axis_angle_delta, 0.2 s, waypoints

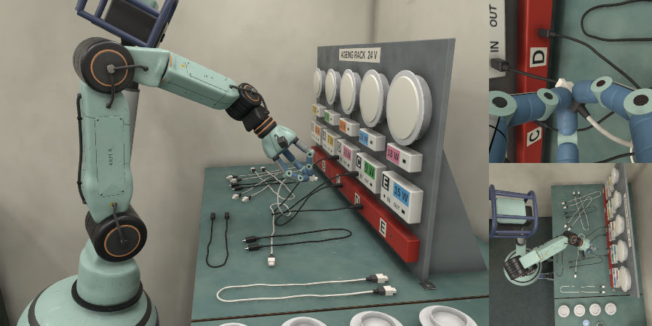R 463 90 940, 63 -18 -75, -66 38 -65, 6, tips 0 -8 142, 12 3 143, -12 4 143. Base. Camera 248 -820 1252, 6 96 -29, 100 -7 -4

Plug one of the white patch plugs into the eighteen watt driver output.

position: 2.4 3.1 0.1; rotation: -0.26 -0.17 0.95 13.7; gripper: 0.0; thumb: 0.0 0.0 -0.1; index: -2.1 -0.2 -1.2; middle: 2.1 -0.2 -1.2
